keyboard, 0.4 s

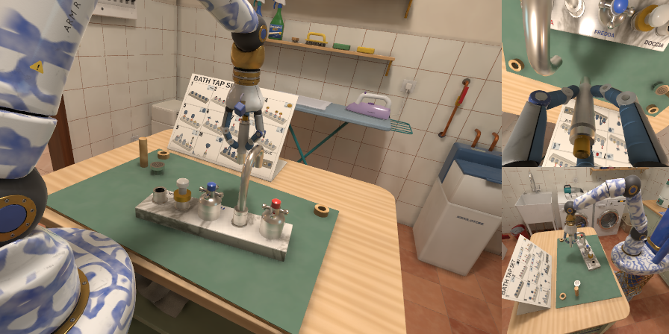R 11 253 653, 5 100 7, -81 0 58, 20, tips 0 -19 146, 15 8 146, -16 9 146. Base. Camera 440, 6 44 90, 99 -13 0

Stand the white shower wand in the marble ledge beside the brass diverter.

> a96 f4 s37 q2 x15
